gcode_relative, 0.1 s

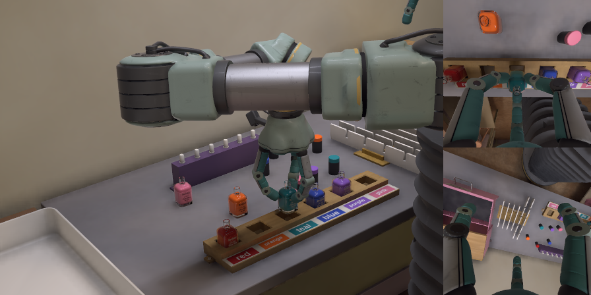R 433 -130 300, 0 0 -100, 0 100 0, 142, tips 0 -82 147, 71 41 147, -71 41 147. L 367 264 69, 0 0 -100, 67 -74 0, 27, tips 0 22 146, 20 -11 146, -18 -10 145. Base. Camera -531 749 616, 85 -34 -41, -40 -91 -6

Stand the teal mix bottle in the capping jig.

T2 G91 G1 X1.5 Y-0.6 Z-1.7 A0.0 B0.1 C-0.5 S12.1
